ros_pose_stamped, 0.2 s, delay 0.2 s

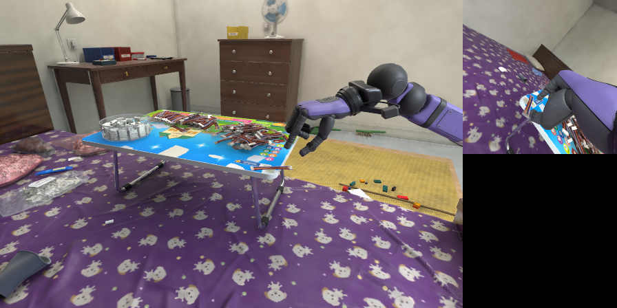R 388 -136 273, 41 -14 -90, 85 -30 43, 10, tips 15 27 122, 15 68 123, 6 36 87, -8 32 78, -18 32 70. Base. Camera 756 297 494, -40 -83 -40, -90 43 -1
pose: {position: {x: 0.3883, y: -0.1361, z: 0.2727}, orientation: {x: 0.796, y: 0.563, z: 0.128, w: 0.182}}
gripper: {position: 0.0095}
thumb: {thumb_x: 0.0154, thumb_y: 0.0274, thumb_z: 0.1221}
index: {index_x: 0.0151, index_y: 0.0676, index_z: 0.1229}
middle: {middle_x: 0.0064, middle_y: 0.0362, middle_z: 0.0868}
ring: {ring_x: -0.0084, ring_y: 0.0318, ring_z: 0.0781}
little: {little_x: -0.0183, little_y: 0.0318, little_z: 0.0704}
base: {forward: 0.0000, left: 0.0000, turn_left: 0.000}

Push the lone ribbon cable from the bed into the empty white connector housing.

pose: {position: {x: 0.3899, y: -0.1352, z: 0.2730}, orientation: {x: 0.796, y: 0.563, z: 0.129, w: 0.181}}
gripper: {position: 0.0093}
thumb: {thumb_x: 0.0155, thumb_y: 0.0273, thumb_z: 0.1222}
index: {index_x: 0.0151, index_y: 0.0678, index_z: 0.1233}
middle: {middle_x: 0.0064, middle_y: 0.0362, middle_z: 0.0870}
ring: {ring_x: -0.0084, ring_y: 0.0317, ring_z: 0.0777}
little: {little_x: -0.0180, little_y: 0.0319, little_z: 0.0708}
base: {forward: -0.0016, left: -0.0013, turn_left: 0.008}
